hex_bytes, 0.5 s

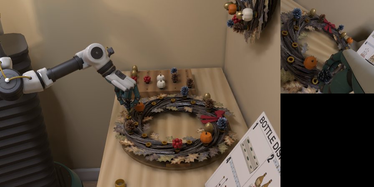R -85 631 1108, 0 100 0, 95 0 -30, 29, tips 15 25 124, 24 69 125, 6 68 125, -10 43 56, -22 42 51. Base. Camera 721, -3 47 88, 100 6 0

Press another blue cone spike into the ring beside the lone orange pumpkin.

7F87FD942800800800DAA800800800800800800800800800800800800800800800800800800
